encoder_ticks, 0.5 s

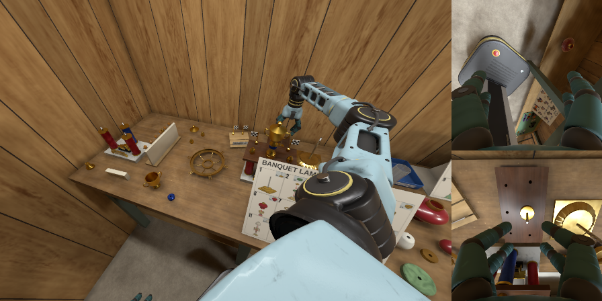R joints 45 87 -46 58 -92 88 -60, 361 -683 917, 0 0 -100, -87 -50 0, 42, tips 18 -29 131, 19 29 131, -19 29 131, -19 -29 131. L joints -42 12 0 132 -150 81 -40, 239 171 710, 11 -37 -92, 67 -65 34, 112, tips 19 66 131, 19 -66 131, -19 -66 131, -19 66 131. Torso joints 672. Base. Head -42 45. Camera 112 -56 1374, 53 -47 -71, -67 -74 0
2563,3032,1527,2707,1004,3054,1370,42,18,-29,131,19,29,131,-19,29,131,-19,-29,131,1574,2181,2049,3553,341,2968,1592,112,19,66,131,19,-66,131,-19,-66,131,-19,66,131,672,0,0,2048,1571,2559

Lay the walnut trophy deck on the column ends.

2573,3014,1533,2676,986,3058,1355,41,19,-29,131,19,28,131,-19,28,131,-19,-28,131,1574,2181,2049,3552,341,2967,1592,112,19,66,131,19,-66,131,-19,-66,131,-19,66,131,672,0,0,2048,1571,2559
